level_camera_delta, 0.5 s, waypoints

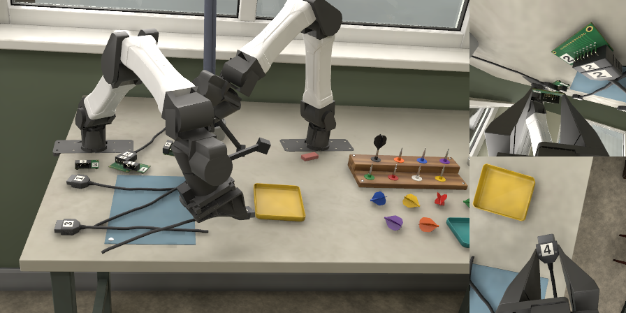R 60 624 910, 38 92 11, 46 -9 -88, 36. L -76 641 1178, -73 64 24, -21 12 -97, 54. Camera 1500, 4 49 87, 100 -8 0

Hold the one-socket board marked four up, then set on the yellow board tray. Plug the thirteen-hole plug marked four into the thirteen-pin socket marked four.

R471417456458504452490 L524424461556471515490
